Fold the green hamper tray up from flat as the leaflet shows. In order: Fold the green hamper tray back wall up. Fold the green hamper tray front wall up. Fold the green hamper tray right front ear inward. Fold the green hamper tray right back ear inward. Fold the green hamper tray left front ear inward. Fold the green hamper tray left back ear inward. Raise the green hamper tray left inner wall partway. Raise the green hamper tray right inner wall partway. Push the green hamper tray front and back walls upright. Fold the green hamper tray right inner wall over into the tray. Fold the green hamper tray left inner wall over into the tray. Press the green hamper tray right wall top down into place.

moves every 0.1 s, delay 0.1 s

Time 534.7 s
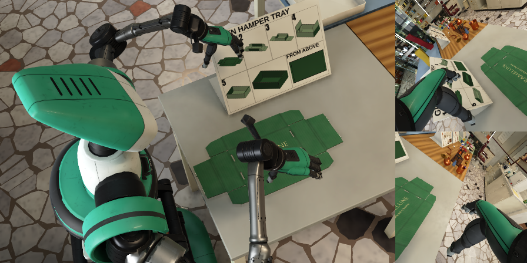C556 R532764392500600500596500527096t515488623i521606624m504606625r487607622l472604602e498748307 L489760495499600500404499473096t515512623i521394624m504394625r487393622l472396602e397752517

hold
B499498501
B497494505
B495488511
B492481516
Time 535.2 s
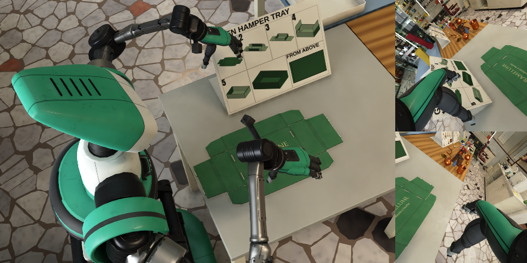C556 R531764392500600499596500528096t515488623i521606624m504606625r487607622l472604602e499748306 L488761494499600500404499472096t515512623i521394624m504394625r487393622l472396602e396752516

B489475521
B487469526
B485464530
B483460534
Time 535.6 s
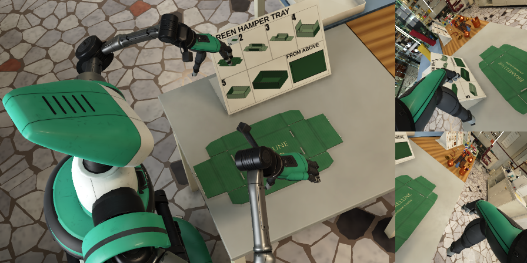C556 R529764388500600499594500534096t515488623i521606624m504606625r487607622l472604602e502748301 L479761487499600500406499466096t515512623i521394624m504394625r487393622l472396602e387752504

B482456538
B481452540
B480450542
B479448544
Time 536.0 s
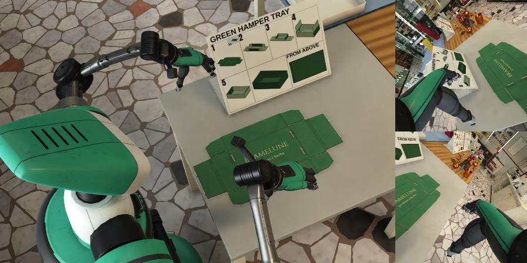C556 R527764381500600499590500544096t515488623i521606624m504606625r487607622l472604602e509748292 L466761473499600500410499455096t515512623i521394624m504394625r487393622l472396602e373752482

B479447545
B479447544
B479448543
B479450542
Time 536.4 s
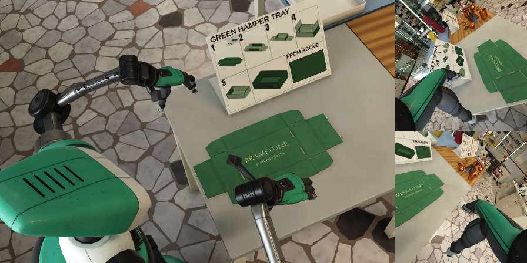C556 R525764371500600500582500557096t515488623i521606624m504606625r487607622l472604602e522748280 L451760454499600500418499443096t515512623i521394624m504394625r487393622l472396602e356752445

B481453541
B482456538
B483459534
B485464530
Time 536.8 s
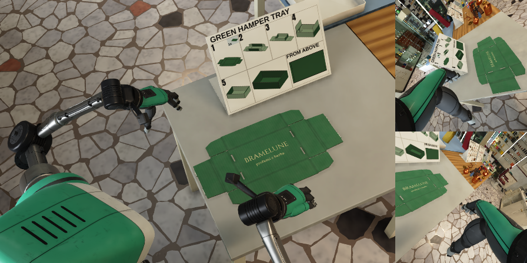C556 R524764365500600500576500565096t515488623i521606624m504606625r487607622l472604602e529748275 L442760440499600500424499435096t515512623i521394624m504394625r487393622l472396602e350752425

B487469526
B489475521
B492481516
B495487511
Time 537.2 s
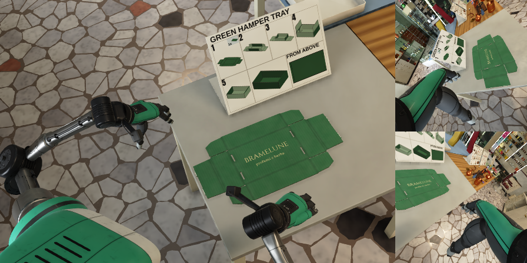C556 R524764360500600500571500571096t515488623i521606624m504606625r487607622l472604602e537748270 L437760428499600500429499429096t515512623i521394624m504394625r487393622l472396602e345752403

B497494506
B499496505
B499492510
B499483519
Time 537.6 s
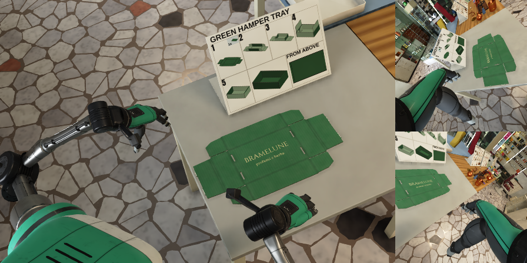C556 R524764360500600500569500572096t515488623i521606624m504606625r487607622l472604602e538748269 L436761427499600500431499428096t515512623i521394624m504394625r487393622l472396602e345752400

B499475528
B500467537
B500461545
R501500500 L501500500 B500455553
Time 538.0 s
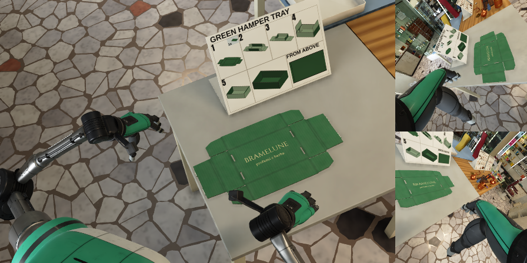C556 R526764361500600500563500578096t515488623i521606624m504606625r487607622l472604602e547748272 L432760419499600500438499422096t515512623i521394624m504394625r487393622l472396602e344752387

B500450559
B500445564
B500441568
B501438571
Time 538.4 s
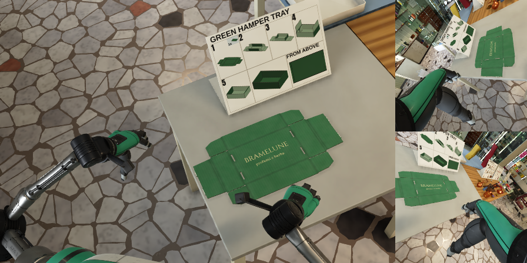C556 R529764364500600500548500588096t515488623i521606624m504606625r487607622l472604602e565748280 L425761405499600499452499412096t515512623i521394624m504394625r487393622l472396602e345752359

B501436573
B501437574
B501438572
B500440570
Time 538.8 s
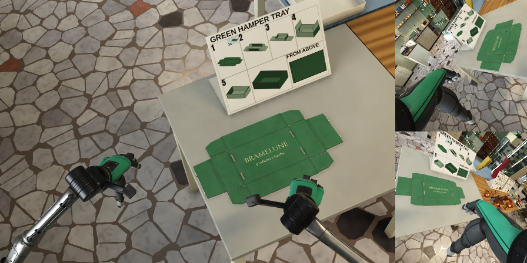C556 R532764369500600500528500596096t515488623i521606624m504606625r487607622l472604602e585748294 L423760386499600499472499404096t515512623i521394624m504394625r487393622l472396602e353752324

B500443566
B500447561
B500452556
B499458549
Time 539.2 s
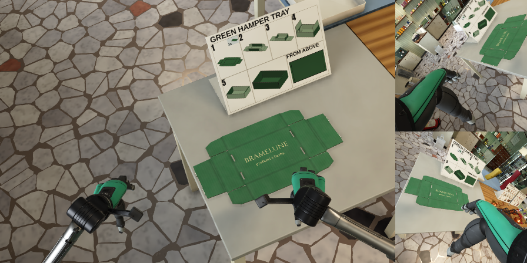C556 R534764373500600500509500600096t515488623i521606624m504606625r487607622l472604602e600748310 L423760370499600499491499400096t515512623i521394624m504394625r487393622l472396602e367752295

B499464541
B499471533
B500480524
B500488514
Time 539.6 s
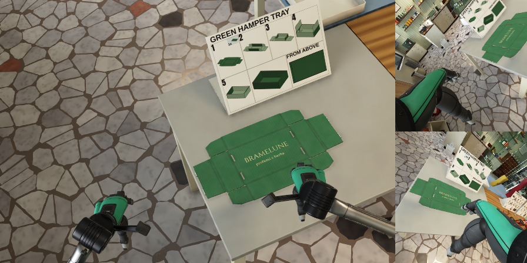C556 R534764376500600500498500600096t515488623i521606624m504606625r487607622l472604602e608748322 L425760360499600499502499400096t515512623i521394624m504394625r487393622l472396602e379752277

B500494506
B504493504
B509486508
B515476515
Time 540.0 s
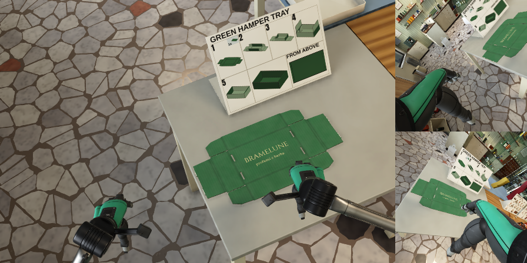C556 R534763377501600500495500600096t515488623i521606624m504606625r487607622l472604602e610748326 L425760359500600499505499400096t515512623i521394624m504394625r487393622l472396602e382752274

B521468520
B527460525
B531454530
B534449533
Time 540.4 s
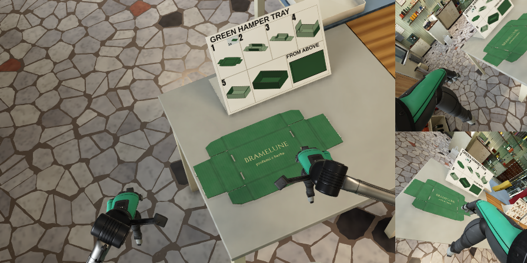C556 R542764392500600500488500599096t515488623i521606624m504606625r487607622l472604602e621748347 L434760365500600499513499401096t515512623i521394624m504394625r487393622l472396602e398752277

B537446535
B538443536
B539443537
B538444536
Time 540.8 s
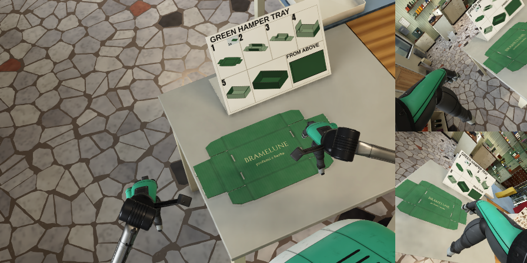C556 R549764409500600500479500598096t515488623i521606624m504606625r487607622l472604602e631748368 L445760373500600499522499402096t515512623i521394624m504394625r487393622l472396602e414752281

B536447534
B532451531
B528457528
B523464523
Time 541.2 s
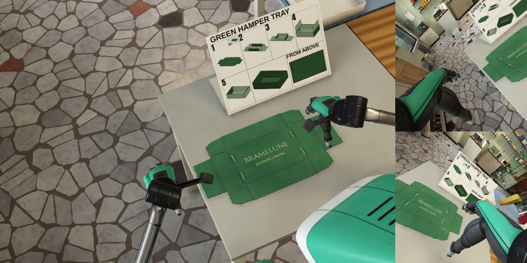C556 R556764431500600500468500595096t515488623i521606624m504606625r487607622l472604602e642748402 L456760383500600499532499405096t515512623i521394624m504394625r487393622l472396602e437752289

B518472517
B512481512
B506491506
hold
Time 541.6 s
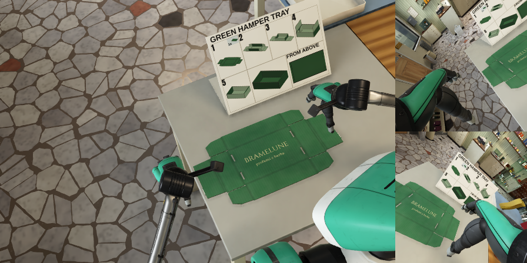C556 R557764439500600499465501594096t515488623i521606624m504606625r487607622l472604602e645748413 L459760387500600499535499407096t515512623i521394624m504394625r487393622l472396602e444752293

hold
hold
hold
hold
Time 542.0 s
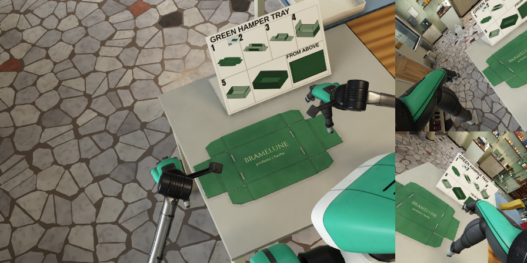C556 R557764438500600500465500594096t515488623i521606624m504606625r487607622l472604602e645748413 L459760386500600499535499407096t515512623i521394624m504394625r487393622l472396602e444752293

hold
hold
hold
R500504500e502499501 L500504500e500506502
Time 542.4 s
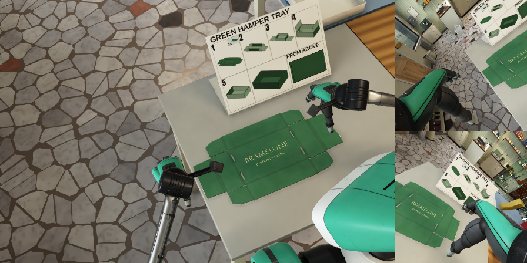C556 R557764438500600500465500594096t515488623i521606624m504606625r487607622l472604602e645748413 L459760386500600499535499406096t515512623i521394624m504394625r487393622l472396602e444752293

R500512501e504500503 L500512501e500518505
R500519501e505506505 L500519501e500528507
R500517501e503509505 L500517501e500528508
R500509500e502505503 L500509500e501521507
